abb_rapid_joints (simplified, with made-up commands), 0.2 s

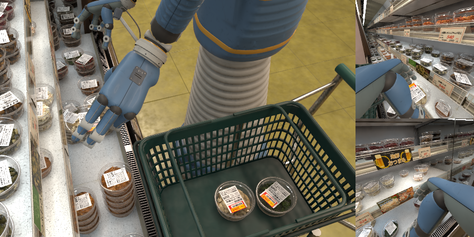R joints 84 41 39 123 -6 79 6, 602 -237 285, 51 43 -74, 68 -73 5, 129, tips 27 -3 198, 41 152 200, 11 152 200, -18 64 106. L joints 131 35 11 129 25 66 14, 680 429 492, 60 -16 -78, -41 -90 -13, 105, tips 27 -11 198, 42 -145 200, 11 -138 200, -18 -68 91. Torso joints 468. Camera 662 1058 1161, -22 -62 -75, -94 34 0
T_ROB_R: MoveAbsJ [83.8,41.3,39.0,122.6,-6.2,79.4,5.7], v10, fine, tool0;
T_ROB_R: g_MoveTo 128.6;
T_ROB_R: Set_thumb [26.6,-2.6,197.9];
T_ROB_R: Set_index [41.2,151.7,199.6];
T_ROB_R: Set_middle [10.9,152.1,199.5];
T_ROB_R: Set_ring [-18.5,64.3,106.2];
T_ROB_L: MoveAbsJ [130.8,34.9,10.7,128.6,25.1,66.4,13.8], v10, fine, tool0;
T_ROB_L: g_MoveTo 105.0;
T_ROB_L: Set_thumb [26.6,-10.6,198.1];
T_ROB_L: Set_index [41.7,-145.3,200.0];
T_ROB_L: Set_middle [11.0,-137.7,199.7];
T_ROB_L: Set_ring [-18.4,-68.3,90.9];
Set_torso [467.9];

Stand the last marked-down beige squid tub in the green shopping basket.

T_ROB_R: MoveAbsJ [83.8,41.2,39.0,122.6,-6.0,79.5,5.6], v10, fine, tool0;
T_ROB_R: Set_thumb [26.7,-3.2,197.9];
T_ROB_R: Set_index [41.2,151.5,199.7];
T_ROB_R: Set_middle [10.8,153.0,199.4];
T_ROB_R: Set_ring [-18.5,64.2,106.3];
T_ROB_L: MoveAbsJ [139.5,38.7,4.7,131.7,25.1,66.2,12.1], v300, fine, tool0;
T_ROB_L: g_MoveTo 90.5;
T_ROB_L: Set_thumb [26.7,-18.7,198.2];
T_ROB_L: Set_index [41.4,-141.6,200.7];
T_ROB_L: Set_middle [11.0,-132.1,199.2];
T_ROB_L: Set_ring [-18.4,-68.4,90.8];
